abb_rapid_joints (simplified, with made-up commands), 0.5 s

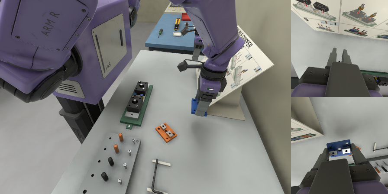R joints 136 4 41 102 -23 -60 73, 451 -27 122, 0 -1 -100, 1 -100 1, 71. L joints 160 26 -5 119 -21 -50 25, 429 342 122, 0 0 -100, 0 -100 0, 21. Torso joints 772. Base. Camera 359 -404 471, -21 70 -68, 96 28 0
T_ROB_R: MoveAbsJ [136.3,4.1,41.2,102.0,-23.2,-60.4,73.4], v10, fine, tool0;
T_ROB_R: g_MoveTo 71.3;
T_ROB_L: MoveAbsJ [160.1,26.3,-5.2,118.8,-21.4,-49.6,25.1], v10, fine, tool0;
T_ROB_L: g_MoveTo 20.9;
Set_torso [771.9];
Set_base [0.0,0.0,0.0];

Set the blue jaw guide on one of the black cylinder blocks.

T_ROB_R: MoveAbsJ [137.4,4.2,41.4,103.4,-23.5,-59.8,74.0], v50, fine, tool0;
T_ROB_R: g_MoveTo 61.3;
T_ROB_L: MoveAbsJ [161.7,26.2,-6.0,120.3,-21.8,-49.0,25.2], v50, fine, tool0;
Set_base [-29.8,0.0,0.0];
